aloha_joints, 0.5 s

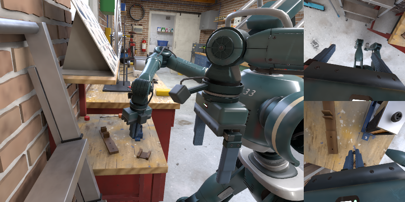R joints 112 28 -114 105 -83 80 -50, 448 -128 64, 9 -17 -98, -84 -54 1, 8. L joints -11 126 35 123 -50 86 -134, 321 266 227, 0 0 -100, 0 -100 0, 110. Torso joints 302. Base. Camera 491 575 444, -15 -94 -32, -99 13 6
[-0.194, 2.197, 0.611, 2.148, -0.868, 1.507, -2.330, 1.00, 1.950, 0.486, -1.996, 1.837, -1.445, 1.396, -0.865, 0.07, 0.302, 0.000, 0.000, 0.000]

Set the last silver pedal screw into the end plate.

[-0.194, 2.199, 0.612, 2.148, -0.867, 1.506, -2.329, 1.00, 2.113, 0.722, -1.909, 2.047, -1.306, 1.618, -1.343, 0.00, 0.302, 0.000, 0.000, 0.000]
